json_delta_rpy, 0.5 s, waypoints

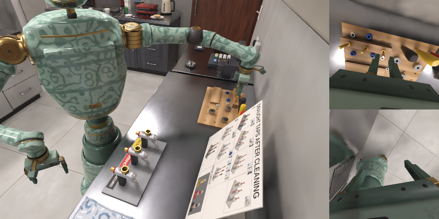R 327 -249 822, 0 0 -100, 0 -100 0, 110. L 339 733 1001, 0 0 -100, 72 -69 0, 26. Base. Camera 959 -31 1561, -71 35 -61, 43 90 2

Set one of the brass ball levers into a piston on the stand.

{"right": {"position": {"x": 0.1, "y": 0.0, "z": 0.1}}, "left": {"position": {"x": -1.1, "y": 3.0, "z": -30.7}, "rotation": {"roll": 0.1, "pitch": -0.1, "yaw": 0.1}}, "base": {"forward": 0.1, "left": 0.2, "turn_left": 0.0}}
